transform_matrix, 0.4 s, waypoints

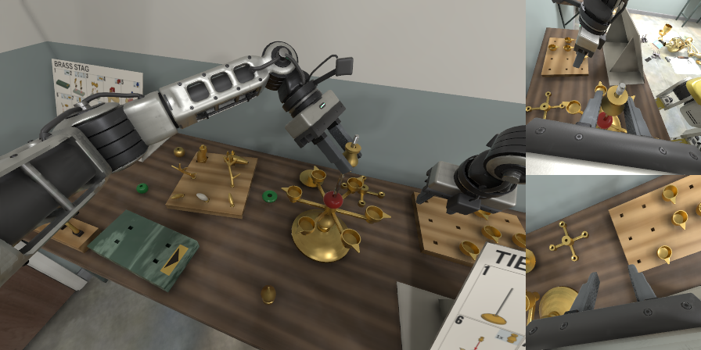R 457 -322 153, 35 -13 -93, -34 -94 0, 48. L 437 -102 269, -39 -70 -60, -87 49 0, 35. Base. Head 8 45. Camera 121 12 528, 70 10 -71, 14 -99 0
right matrix: 0.871 -0.343 0.353 0.457 -0.317 -0.940 -0.129 -0.322 0.376 0.000 -0.927 0.153; gripper: 0.048
left matrix: -0.296 -0.872 -0.391 0.437 -0.523 0.490 -0.697 -0.102 0.799 -0.002 -0.601 0.269; gripper: 0.035
base: 0.000 0.000 0.000
head: 0.139 0.787

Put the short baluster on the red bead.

right matrix: 0.871 -0.343 0.353 0.457 -0.318 -0.939 -0.129 -0.322 0.376 0.000 -0.927 0.153
left matrix: -0.296 -0.872 -0.389 0.437 -0.523 0.489 -0.698 -0.102 0.799 -0.003 -0.601 0.193; gripper: 0.025
